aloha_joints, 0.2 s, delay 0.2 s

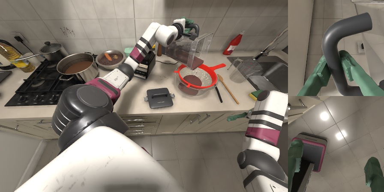R joints 53 7 63 12 -113 13, 564 -211 89, 0 0 -100, 0 -100 0, 100. L joints 48 39 80 -150 41 -66, 709 281 379, 100 -4 -4, -5 -27 -96, 10. Torso joints 855. Camera 107 51 582, 42 39 -82, 68 -73 0
[0.840, 0.678, 1.403, -2.621, 0.721, -1.150, 0.10, 0.922, 0.114, 1.100, 0.201, -1.979, 0.231, 1.00, 0.855]

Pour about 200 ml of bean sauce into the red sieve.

[0.839, 0.682, 1.421, -2.629, 0.730, -1.153, 0.01, 0.912, 0.115, 1.124, 0.202, -1.990, 0.232, 1.00, 0.855]
